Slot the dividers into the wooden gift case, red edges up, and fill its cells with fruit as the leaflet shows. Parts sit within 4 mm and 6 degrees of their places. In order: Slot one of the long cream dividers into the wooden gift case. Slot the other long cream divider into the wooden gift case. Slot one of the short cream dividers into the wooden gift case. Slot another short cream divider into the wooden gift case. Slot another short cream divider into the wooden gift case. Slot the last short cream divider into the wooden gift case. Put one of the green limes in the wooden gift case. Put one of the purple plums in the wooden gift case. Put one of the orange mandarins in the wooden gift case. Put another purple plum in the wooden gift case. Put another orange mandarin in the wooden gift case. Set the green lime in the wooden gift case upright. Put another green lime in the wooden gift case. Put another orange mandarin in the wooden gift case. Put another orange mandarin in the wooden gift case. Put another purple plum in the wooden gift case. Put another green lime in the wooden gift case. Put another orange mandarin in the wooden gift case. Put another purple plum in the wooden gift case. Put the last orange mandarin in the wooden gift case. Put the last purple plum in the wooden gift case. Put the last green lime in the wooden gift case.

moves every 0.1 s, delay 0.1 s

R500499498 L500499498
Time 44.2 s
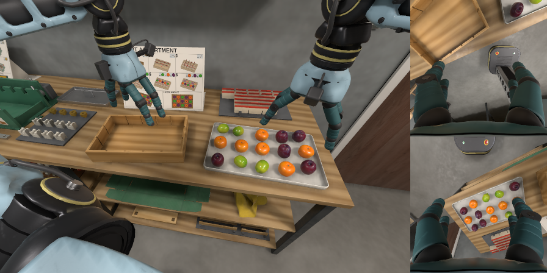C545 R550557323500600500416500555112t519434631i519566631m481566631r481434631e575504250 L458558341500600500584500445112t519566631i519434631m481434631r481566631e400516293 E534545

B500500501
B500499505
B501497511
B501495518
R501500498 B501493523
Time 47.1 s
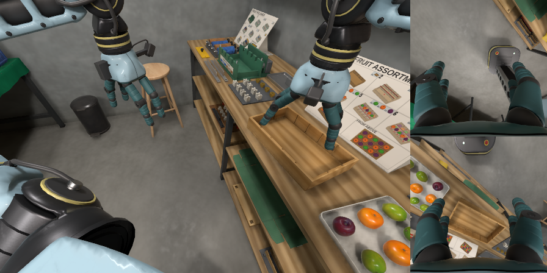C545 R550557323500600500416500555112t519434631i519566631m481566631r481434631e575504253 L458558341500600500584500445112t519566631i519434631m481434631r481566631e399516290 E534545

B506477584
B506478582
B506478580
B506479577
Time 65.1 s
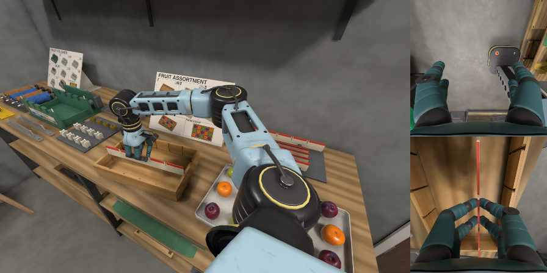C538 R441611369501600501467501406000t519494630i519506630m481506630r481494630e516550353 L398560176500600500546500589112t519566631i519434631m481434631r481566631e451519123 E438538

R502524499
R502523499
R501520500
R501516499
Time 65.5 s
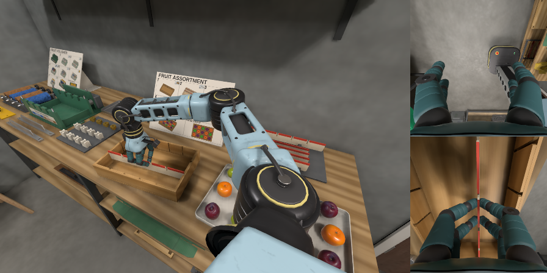C538 R441619369501600501467501406000t519494630i519506630m481506630r481494630e515552353 L398560176500600500546500589112t519566631i519434631m481434631r481566631e451519123 E438538

R501510500
hold
hold
hold
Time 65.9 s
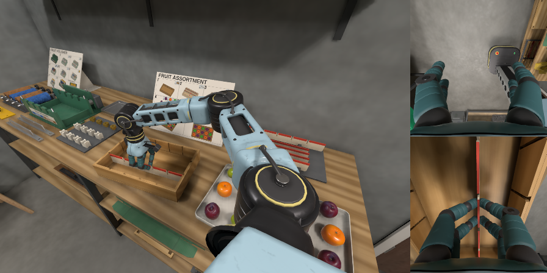C538 R441622369500600501467501406000t519494630i519506630m481506630r481494630e515553353 L398560176500600500546500589112t519566631i519434631m481434631r481566631e451519123 E438538

Rt500514492i500476484m500476485r500523486
Rt500505498i500491496m500491496r500508496
Rt500499500i500501500m500501500r500499500
Rt500497500i500503500m500503500r500497500
Rt500496500i500504500m500504500r500496500
hold
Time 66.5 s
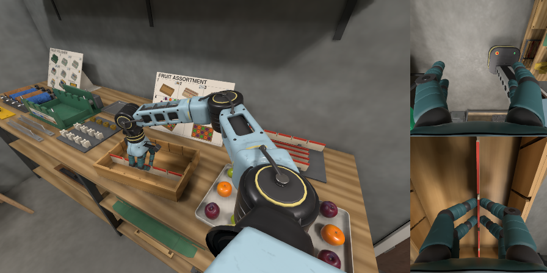C538 R441622369501600501467501406003t519490630i519510631m481510631r481491630e515553353 L397560176500600500546500589112t519566631i519434631m481434631r481566631e451519123 E438538

hold
Rt500498500i500503500m500503500r500498500
Rr500498500
Rt500498500r500498500
Rt500498501
hold
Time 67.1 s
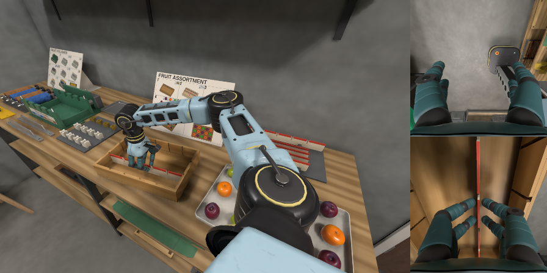C538 R441622369501600501467501406011t519486631i519513631m481513631r481487631e515553353 L398560176500600500546500589112t519566631i519434631m481434631r481566631e451519123 E438538

hold
R500487499
R501474499
R502461499r500499501
R507456500
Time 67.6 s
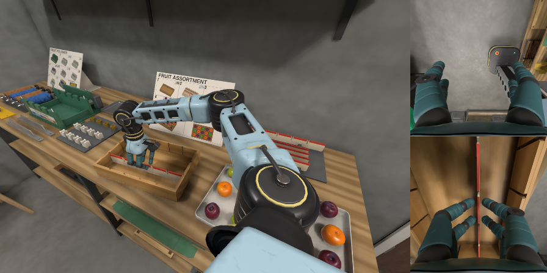C538 R441616369500600501467501406011t519486631i519513631m481513631r481487631e516552353 L398560176500600500546500589112t519566631i519434631m481434631r481566631e451519123 E438538

R519459504501501499500
R534466509
R550477514502501499500
R562487517502501499500
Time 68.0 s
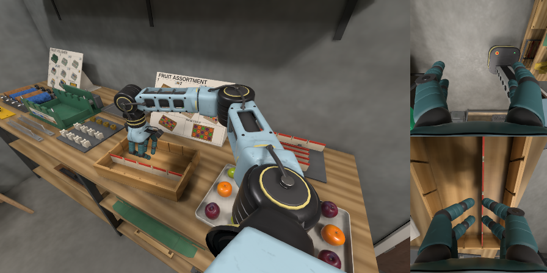C538 R449605371501600502466502406011t519486631i519513631m481513631r481486631e524549354 L398560176500600500546500589112t519566631i519434631m481434631r481566631e451519123 E438538

R569493519502501498500
R573497520502501498500
R573498520502501498500
R574498520502501498500
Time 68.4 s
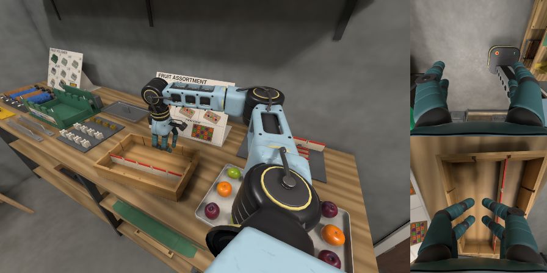C538 R470603378501600505466505406011t519486631i519513631m481513631r481486631e542551352 L397560176500600500546500589112t519566631i519434631m481434631r481566631e451519123 E438538

R574498519502502498500
R574498520502502498500
R574499520502502498500e546509474
R574499520502501498500e543509472
